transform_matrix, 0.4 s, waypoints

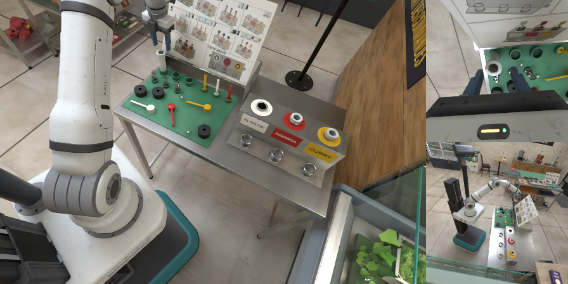R 549 424 151, 0 -1 -100, 32 -95 1, 55. Base. Camera 124 -259 687, 41 32 -85, 72 -69 9
matrix: 0.946 0.323 0.002 0.549 0.323 -0.946 -0.009 0.424 -0.001 0.010 -1.000 0.151; gripper: 0.055
base: 0.000 0.000 0.000

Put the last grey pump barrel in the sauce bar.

matrix: 0.946 0.324 0.003 0.549 0.324 -0.946 -0.003 0.430 0.002 0.004 -1.000 0.146
